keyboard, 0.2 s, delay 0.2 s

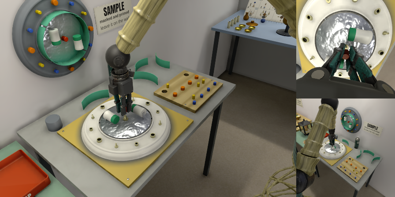R -115 598 752, 1 100 -1, 70 -1 -72, 15. Base. Camera 691, -2 59 81, 100 3 0

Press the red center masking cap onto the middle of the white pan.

> d1 f4 x15
